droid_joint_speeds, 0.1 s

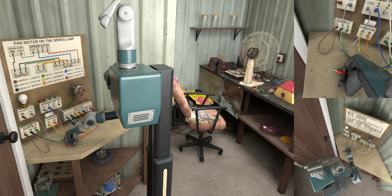R joints -39 23 25 114 22 -40 54, 329 -398 796, 34 28 -90, 63 -78 0, 0, tips 18 35 105, 19 57 107, 7 44 69, -10 40 61, -21 40 56. Torso joints 770. Base. Camera 248 788 1520, -31 -88 -35, -94 34 0

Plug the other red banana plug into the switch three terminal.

[-0.01, 0.01, 0.02, 0.04, 0.01, -0.03, 0.01, 1.00, 0.000, 0.000, 0.000, 0.000, 0.000, 0.000, 0.000, 0.000, -0.010, 0.000, 0.000, 0.000, -0.004, 0.000, -0.013, 0.000, 0.000, 0.000, 0.00]
